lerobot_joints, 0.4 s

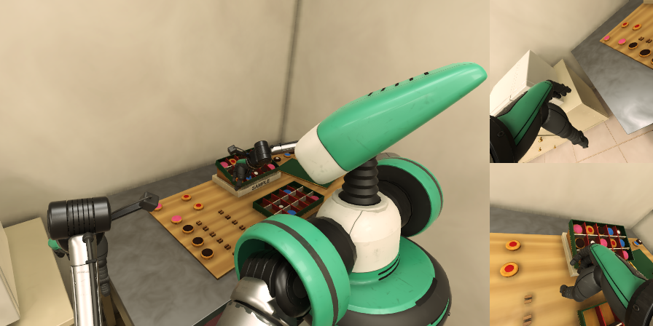R joints 110 45 -108 104 55 -66 105, 609 -144 104, 14 25 -96, 87 -49 0, 31, tips 15 15 124, 15 79 125, 7 44 74, -10 40 66, -22 39 60. L joints -26 60 77 132 85 -97 13, 334 428 246, 0 0 -100, -100 0 0, 96, tips 15 12 123, 21 -106 124, 4 -106 125, -13 -107 122, -28 -104 102. Torso joints 203. Base. Camera -135 485 689, 66 -60 -45, -65 -76 6
{"right_j1.pos": 110.4, "right_j2.pos": 45.0, "right_j3.pos": -107.6, "right_j4.pos": 103.7, "right_j5.pos": 54.5, "right_j6.pos": -65.8, "right_j7.pos": 105.2, "right_grip.pos": 32, "right_thumb_x.pos": 15.0, "right_thumb_y.pos": 15.1, "right_thumb_z.pos": 124.4, "right_index_x.pos": 14.9, "right_index_y.pos": 78.7, "right_index_z.pos": 125.2, "right_middle_x.pos": 6.6, "right_middle_y.pos": 43.6, "right_middle_z.pos": 73.9, "right_ring_x.pos": -9.5, "right_ring_y.pos": 39.7, "right_ring_z.pos": 66.0, "right_little_x.pos": -21.6, "right_little_y.pos": 39.0, "right_little_z.pos": 59.6, "left_j1.pos": -25.9, "left_j2.pos": 60.0, "left_j3.pos": 77.1, "left_j4.pos": 132.5, "left_j5.pos": 85.1, "left_j6.pos": -97.2, "left_j7.pos": 13.1, "left_grip.pos": 100, "left_thumb_x.pos": 15.0, "left_thumb_y.pos": 12.0, "left_thumb_z.pos": 123.1, "left_index_x.pos": 21.1, "left_index_y.pos": -105.7, "left_index_z.pos": 124.2, "left_middle_x.pos": 4.0, "left_middle_y.pos": -106.2, "left_middle_z.pos": 125.3, "left_ring_x.pos": -12.5, "left_ring_y.pos": -106.9, "left_ring_z.pos": 121.5, "left_little_x.pos": -28.1, "left_little_y.pos": -104.4, "left_little_z.pos": 102.2, "t1.pos": 203.3, "forward.pos": 0.0, "left.pos": 0.0, "turn_left.pos": 0.0}

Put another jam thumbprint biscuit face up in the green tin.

{"right_j1.pos": 107.4, "right_j2.pos": 21.3, "right_j3.pos": -107.3, "right_j4.pos": 80.7, "right_j5.pos": 61.3, "right_j6.pos": -65.9, "right_j7.pos": 89.7, "right_grip.pos": 33, "right_thumb_x.pos": 15.1, "right_thumb_y.pos": 14.9, "right_thumb_z.pos": 124.4, "right_index_x.pos": 15.0, "right_index_y.pos": 78.9, "right_index_z.pos": 125.3, "right_middle_x.pos": 6.6, "right_middle_y.pos": 43.7, "right_middle_z.pos": 74.0, "right_ring_x.pos": -9.6, "right_ring_y.pos": 39.8, "right_ring_z.pos": 66.0, "right_little_x.pos": -20.7, "right_little_y.pos": 38.7, "right_little_z.pos": 60.0, "left_j1.pos": -25.9, "left_j2.pos": 60.1, "left_j3.pos": 77.1, "left_j4.pos": 132.4, "left_j5.pos": 85.2, "left_j6.pos": -97.2, "left_j7.pos": 13.1, "left_grip.pos": 100, "left_thumb_x.pos": 15.0, "left_thumb_y.pos": 12.0, "left_thumb_z.pos": 123.1, "left_index_x.pos": 21.1, "left_index_y.pos": -105.7, "left_index_z.pos": 124.2, "left_middle_x.pos": 4.0, "left_middle_y.pos": -106.2, "left_middle_z.pos": 125.3, "left_ring_x.pos": -12.5, "left_ring_y.pos": -106.9, "left_ring_z.pos": 121.5, "left_little_x.pos": -28.1, "left_little_y.pos": -104.4, "left_little_z.pos": 102.2, "t1.pos": 203.6, "forward.pos": 0.0, "left.pos": 0.0, "turn_left.pos": 0.0}
